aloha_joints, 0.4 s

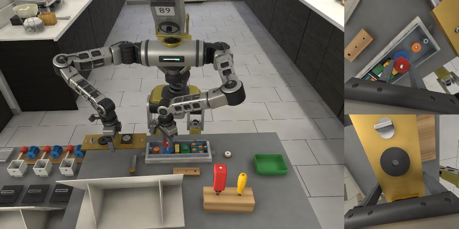R joints 97 63 -120 121 80 -68 -36, 353 -262 95, 0 0 -100, -100 -9 0, 97. L joints 87 11 -109 106 -99 72 47, 330 -12 84, 0 0 -100, -77 -64 0, 38. Torso joints 455. Base. Camera 1195 113 948, -78 -9 -62, -9 100 -3
[1.517, 0.189, -1.911, 1.854, -1.722, 1.256, 0.826, 0.35, 1.690, 1.104, -2.099, 2.117, 1.389, -1.181, -0.625, 0.88, 0.455, 0.000, 0.000, 0.000]

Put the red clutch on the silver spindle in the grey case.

[1.471, 0.176, -1.944, 1.818, -1.769, 1.224, 0.822, 0.26, 1.694, 1.106, -2.097, 2.120, 1.391, -1.184, -0.625, 0.79, 0.455, 0.000, 0.000, 0.000]
